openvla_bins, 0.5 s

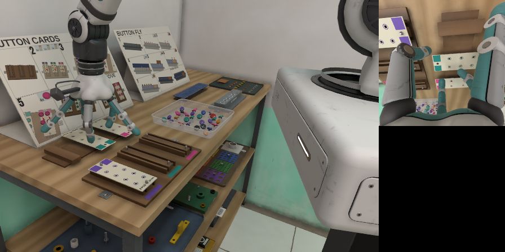R -246 7 726, -9 91 41, -9 -42 90, 77, tips 0 -47 147, 110 -35 132, 27 38 147, -27 38 147, -110 -36 132. Base. Camera 393, 8 -91 -41

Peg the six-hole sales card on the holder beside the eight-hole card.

111 122 145 121 195 156 125 128 128 128 128 128 128 128 128 128 128 128 128 128 128 128 128 128 128
